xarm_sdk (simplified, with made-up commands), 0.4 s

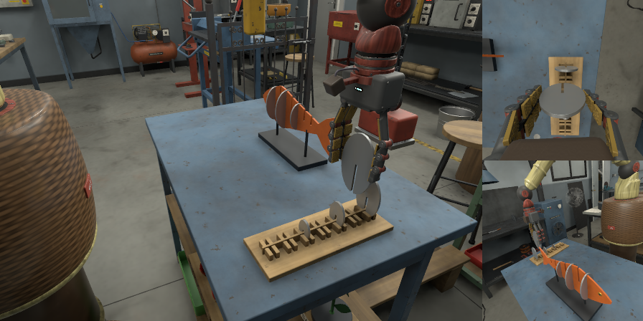R 727 -182 155, 0 1 -100, 19 -98 -1, 80. Base. Camera 375 -613 459, 23 84 -50, 96 -29 -3
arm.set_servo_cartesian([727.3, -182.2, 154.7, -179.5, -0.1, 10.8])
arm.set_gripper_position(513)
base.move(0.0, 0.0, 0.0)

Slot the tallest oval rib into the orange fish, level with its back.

arm.set_servo_cartesian([732.6, -103.8, 213.8, -179.6, -0.2, 28.2])
arm.set_gripper_position(428)
